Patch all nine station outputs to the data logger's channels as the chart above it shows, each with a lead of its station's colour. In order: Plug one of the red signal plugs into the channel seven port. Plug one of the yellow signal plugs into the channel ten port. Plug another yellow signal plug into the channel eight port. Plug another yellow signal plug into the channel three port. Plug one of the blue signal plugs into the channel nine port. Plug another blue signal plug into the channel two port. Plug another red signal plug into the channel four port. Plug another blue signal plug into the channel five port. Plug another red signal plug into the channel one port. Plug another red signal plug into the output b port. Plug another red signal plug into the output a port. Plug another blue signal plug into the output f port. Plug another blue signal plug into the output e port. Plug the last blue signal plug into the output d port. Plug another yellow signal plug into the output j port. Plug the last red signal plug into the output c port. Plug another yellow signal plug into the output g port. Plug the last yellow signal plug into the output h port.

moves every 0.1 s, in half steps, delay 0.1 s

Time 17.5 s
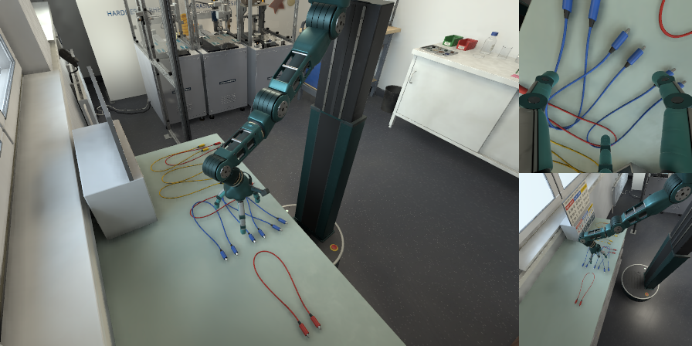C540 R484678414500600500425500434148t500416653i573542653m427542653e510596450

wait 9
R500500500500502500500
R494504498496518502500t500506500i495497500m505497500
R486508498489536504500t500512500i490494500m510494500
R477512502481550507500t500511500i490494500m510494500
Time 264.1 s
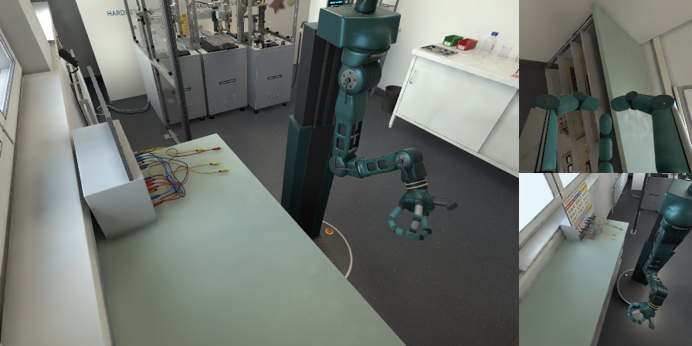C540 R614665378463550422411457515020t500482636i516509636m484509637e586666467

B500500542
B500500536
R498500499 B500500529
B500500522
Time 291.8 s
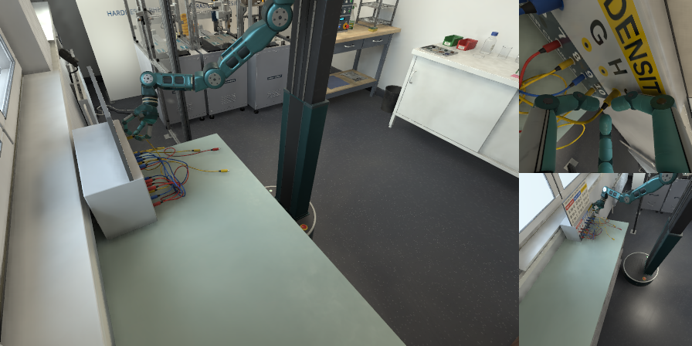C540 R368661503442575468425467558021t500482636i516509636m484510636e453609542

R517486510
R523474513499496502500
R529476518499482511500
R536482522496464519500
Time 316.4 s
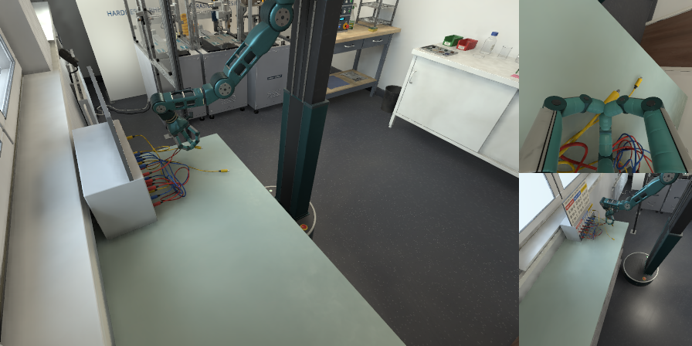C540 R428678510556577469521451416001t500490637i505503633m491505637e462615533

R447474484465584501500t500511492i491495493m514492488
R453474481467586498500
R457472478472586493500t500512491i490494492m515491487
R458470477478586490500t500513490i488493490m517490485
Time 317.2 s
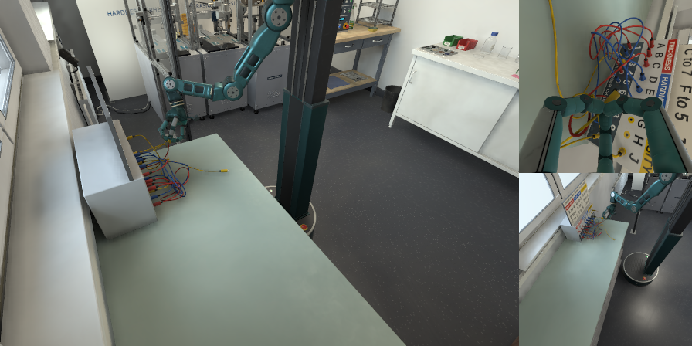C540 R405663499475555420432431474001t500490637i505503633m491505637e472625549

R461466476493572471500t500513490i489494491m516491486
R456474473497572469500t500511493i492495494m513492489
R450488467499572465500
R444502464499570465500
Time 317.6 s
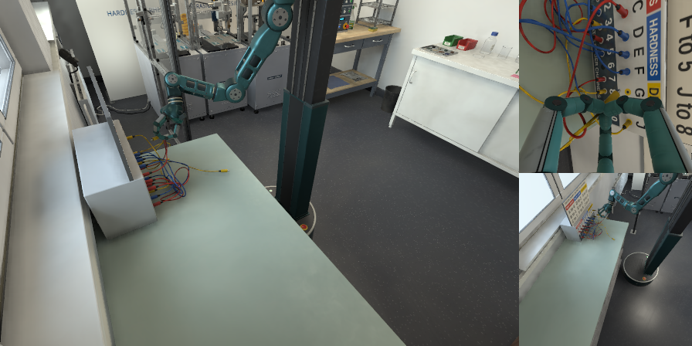C540 R395656494449561440416448519001t500490637i505503634m491505637e474626546

R448514466500560470500t500511492i491495493m514492488
R456522473501548478500t500513490i489494491m516491486
R467520482502534485500t500514489i488493489m517490484
R481514489502522492500i487492489m518490484
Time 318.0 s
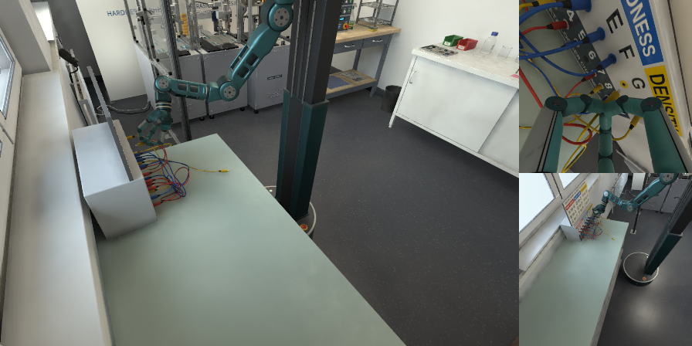C540 R384660488442573464423465553001t500490637i505503634m491505637e467621538

R493508496501512498500
R498502499t500513490i489493491m516491486
Rt500511492i491495494m514492489
Ri491495493
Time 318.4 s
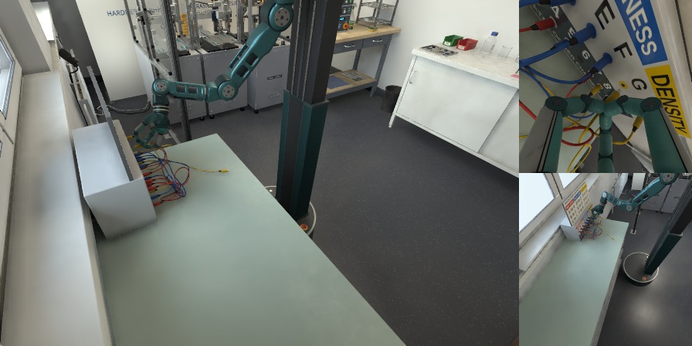C540 R383661487441574469426467559001t500490638i505503634m491505638e466619536

hold
Rm514492488
hold
R497500498502498497500
R491500495504498493500
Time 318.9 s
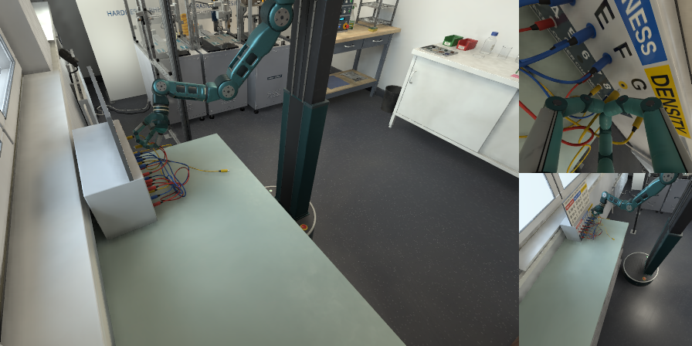C540 R382661487441574468426466559001t500490638i505503634m491505638e466619536

R490498494504498493500
R490500494
R491500495
R491498495
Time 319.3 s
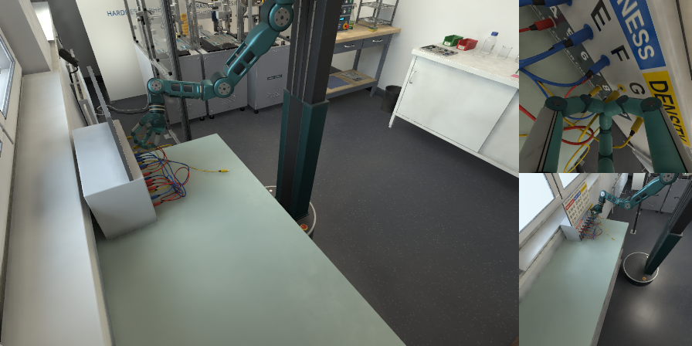C540 R380661486445577469424468557001t500490638i505503634m491505638e461615535

R491498495
R490498492t500512491i490494492m515492487
R489498491t500513490i489493491m516491486
R484498491t500514489i487493489m518490484
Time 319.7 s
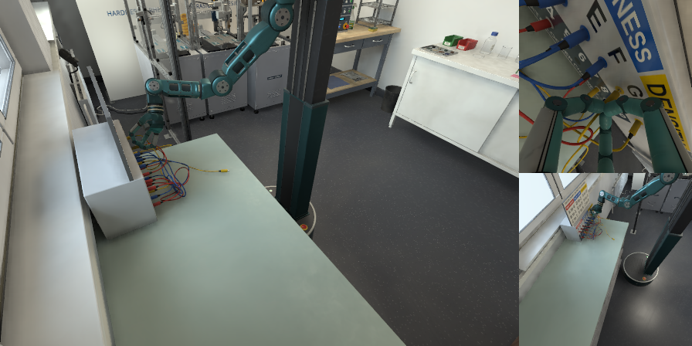C540 R379661485445578470424468557001t500490638i505503634m491505638e460614534

R483498490t500515488m518489483
R481496489
R479496488
R479498488499500502500
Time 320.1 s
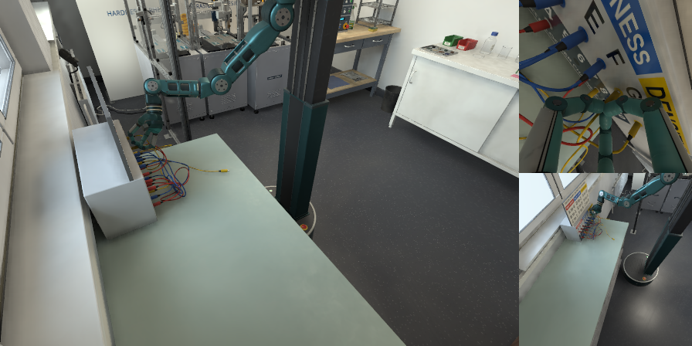C540 R379661485445578470424469557001t500490637i505503634m491505638e458612533

hold
R488496493
R491498495
R495498497
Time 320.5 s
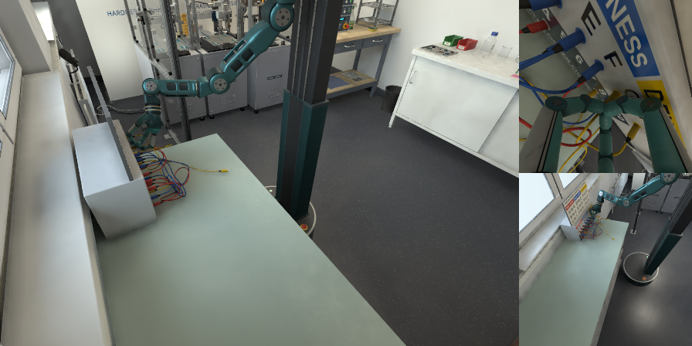C540 R378661484446578470424469557001t500490637i505503634m491505638e457611533

R498498499
R500498500
hold
hold
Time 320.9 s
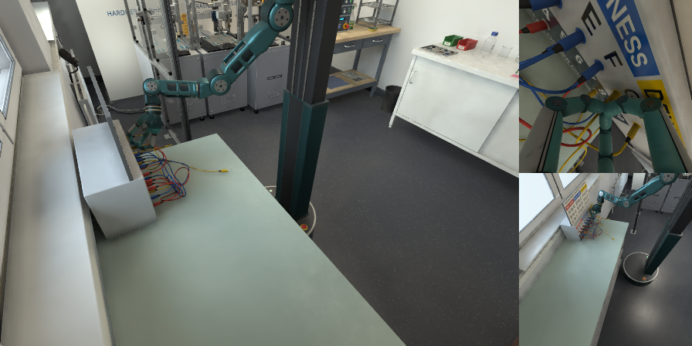C540 R378661484445578469424468557001t500490638i505503634m491505638e459612533

R502498501t500514489m518490484
R503498502t500508492i494497494m511494489
Rt500497497i505503500m500500496
Rt500492499i511506503m493504499
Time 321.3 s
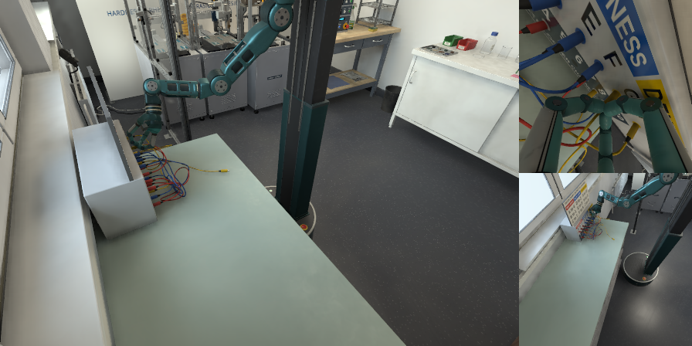C540 R378661484445577469424468557001t500490637i505503634m491505638e459613534

R505498503t500491500m492504499
Rm492504501
Rt500498500m497502500
hold
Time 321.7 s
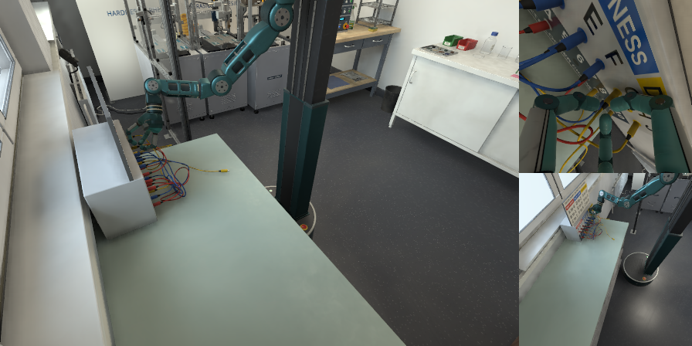C540 R379661485445577469424468557020t500481637i515509637m484509636e459613534

R503500502
R509496505
R517486510
R524476514499496502500
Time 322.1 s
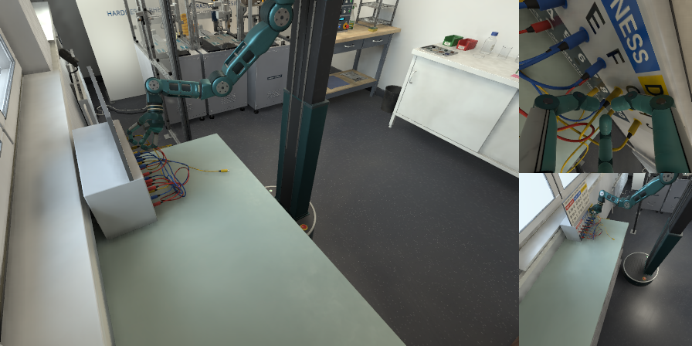C540 R380660485445578469424468557020t500482636i515509637m484510636e460614534

R530476517498482508500
R536480518496462516500
R554490518491442525500
R571502517490430531500
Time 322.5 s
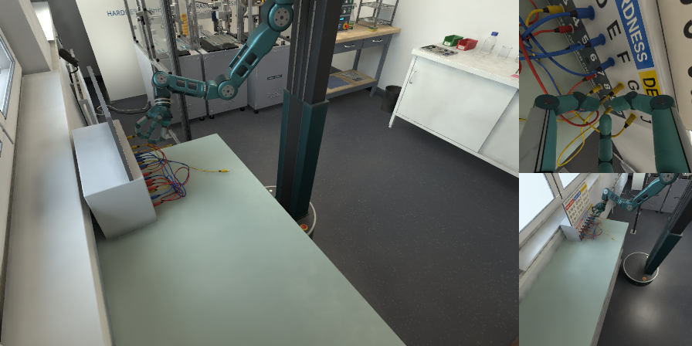C540 R388655489446572456417463541020t500482636i516509637m484509636e465620538

R577514506493424533500
R576524494495422534500
R570532486496420532500
R564534480497418530500
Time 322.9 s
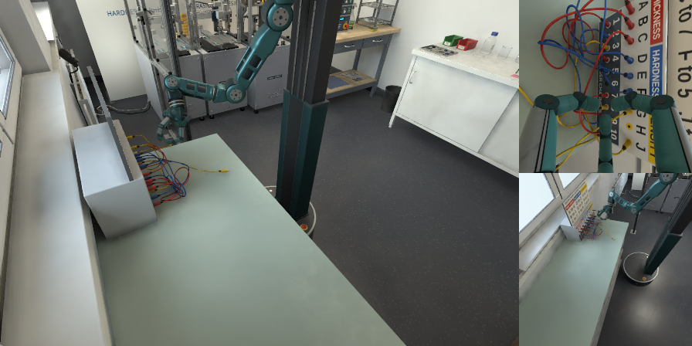C540 R405658489465556425419442495020t500482636i516509637m484509636e474626544

R562536479498416529500
R564536480502416526500
R565536481506414522500
R565534481511414517500
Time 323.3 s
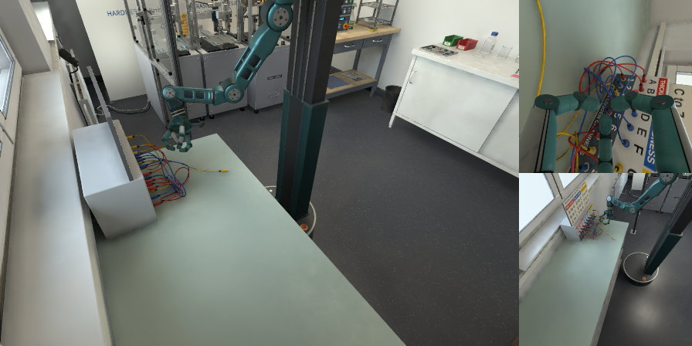C540 R420666484506553415450428452020t500482636i516509637m484509636e472625542

R564532483516414513500
R566532484522414510500
R569530488530416508500
R572530490535420508500
